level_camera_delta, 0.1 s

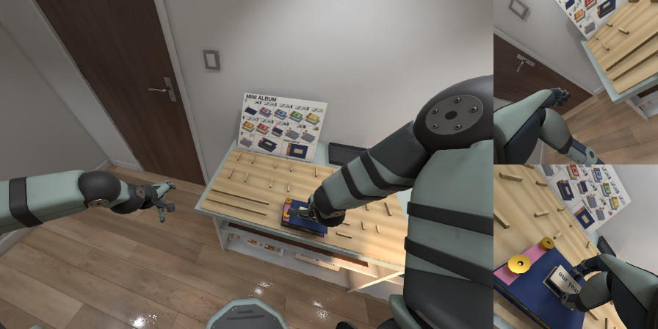R 231 545 300, 3 100 0, 35 -2 94, 28, tips 12 19 104, 20 59 106, 5 60 105, -8 36 47. L -269 499 307, -1 100 -1, 7 -1 -100, 81, tips 13 25 94, 18 -104 95, 4 -105 96, -11 -105 93. Base. Camera 616, 0 71 71, 100 0 0

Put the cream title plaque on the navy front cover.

R500503499500500500486t501509499i499494499m500497499r500500500 L500500500t500501500i500501500m500500500r500501501 B500500500
